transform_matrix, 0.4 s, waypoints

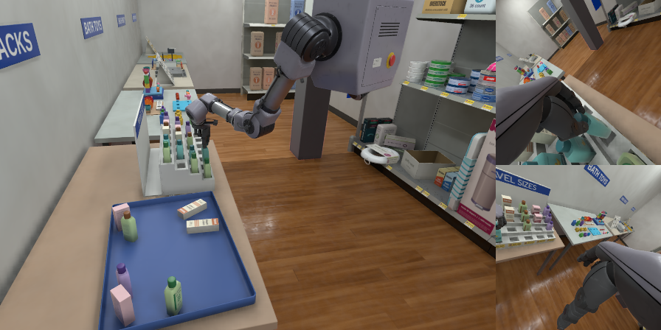R 433 -248 468, 0 0 -100, 100 0 0, 96, tips 15 -12 123, 26 105 124, 5 106 125, -16 106 122, -40 102 103. L 605 148 182, 5 0 -100, -66 75 -4, 14, tips 16 -31 125, 22 -59 125, 5 -60 125, -12 -43 56, -28 -40 50. Base. Camera -492 954 742, 63 -63 -44, -70 -72 3
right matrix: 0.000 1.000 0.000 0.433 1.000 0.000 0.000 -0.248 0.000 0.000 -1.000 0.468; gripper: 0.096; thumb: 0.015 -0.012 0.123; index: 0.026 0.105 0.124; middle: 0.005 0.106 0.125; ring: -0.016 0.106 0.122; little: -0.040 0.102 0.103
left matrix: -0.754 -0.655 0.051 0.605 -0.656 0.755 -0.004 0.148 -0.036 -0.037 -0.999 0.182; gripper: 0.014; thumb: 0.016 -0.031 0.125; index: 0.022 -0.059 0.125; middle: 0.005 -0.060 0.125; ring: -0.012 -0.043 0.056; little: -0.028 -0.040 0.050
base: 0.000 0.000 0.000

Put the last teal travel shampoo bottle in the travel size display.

left matrix: -0.784 -0.618 0.056 0.605 -0.617 0.786 0.026 0.149 -0.060 -0.015 -0.998 0.180; gripper: 0.000; thumb: 0.016 -0.042 0.121; index: 0.022 -0.055 0.123; middle: 0.005 -0.052 0.122; little: -0.027 -0.039 0.051
